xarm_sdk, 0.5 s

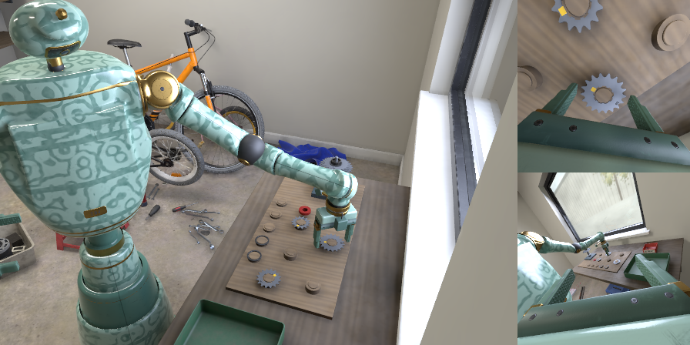R 402 -153 351, 7 99 -7, 98 -9 -19, 110. L 397 631 38, -1 -1 -100, 17 99 -1, 92. Base. Camera 1153 25 919, -75 35 -56, 43 90 0
right.set_servo_cartesian([401.6, -153.1, 351.4, -109.8, -78.2, 15.2])
right.set_gripper_position(850)
left.set_servo_cartesian([397.2, 630.7, 38.2, -179.3, -0.4, 170.2])
left.set_gripper_position(707)
base.move(0.0, 0.0, 0.0)

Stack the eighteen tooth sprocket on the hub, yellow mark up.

right.set_servo_cartesian([401.3, -153.1, 351.5, -109.8, -78.2, 15.2])
left.set_servo_cartesian([397.6, 630.0, 39.1, -179.3, -0.4, 170.2])
left.set_gripper_position(499)
base.move(0.0, -0.1, 0.0)
